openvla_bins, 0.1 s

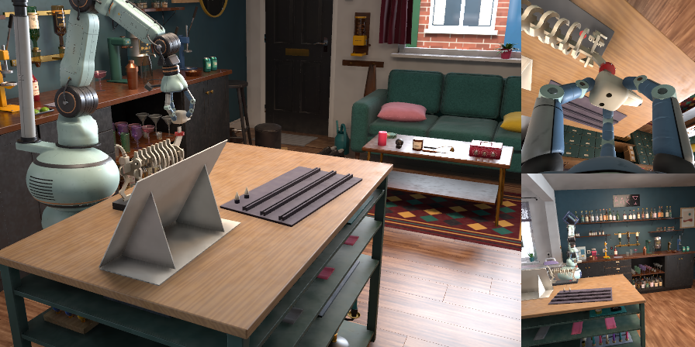R -296 -213 1953, 12 93 35, 44 -37 82, 47, tips 0 -30 146, 28 16 146, -28 16 146. Base. Camera 683, 0 -95 -32

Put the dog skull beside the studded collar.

127 130 129 130 127 130 57 128 128 128 128 128 128 128 128 128 128 128 128
